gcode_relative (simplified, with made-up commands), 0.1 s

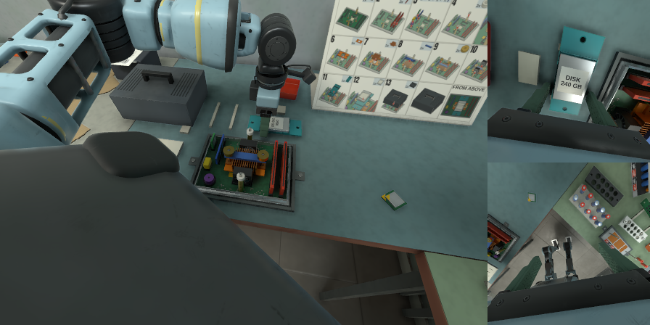R 387 -192 316, 0 0 -100, 0 -100 0, 110. L 539 290 17, 0 1 -100, -83 -55 0, 70. Base. Head 43 54. Camera 198 50 399, 43 40 -81, 69 -73 0

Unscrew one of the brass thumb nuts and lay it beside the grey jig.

T2 G91 G1 X0.5 Y0.6 Z4.9
